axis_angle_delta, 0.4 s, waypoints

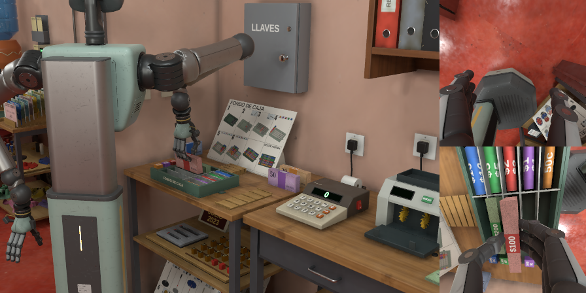R 389 -236 913, 14 -10 -99, -75 64 -17, 18, tips 0 -19 144, 23 17 146, 0 17 147, -23 17 146. L 134 371 573, 0 0 -100, 97 -25 0, 126, tips 0 76 145, 23 -74 147, 0 -74 147, -23 -74 147. Base. Camera -1645 -671 1518, 95 14 -26, 15 -99 0

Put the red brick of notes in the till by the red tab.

right position: 0.0 0.0 -1.0; rotation: 0.44 -0.82 -0.37 0.1; gripper: 0.4; thumb: 0.0 2.5 -1.2; index: 0.0 -1.6 -0.7; middle: 0.0 -1.7 -0.7; ring: 0.0 -1.5 -0.6
left position: 0.0 0.0 0.0
base: 0.0 0.0 0.0
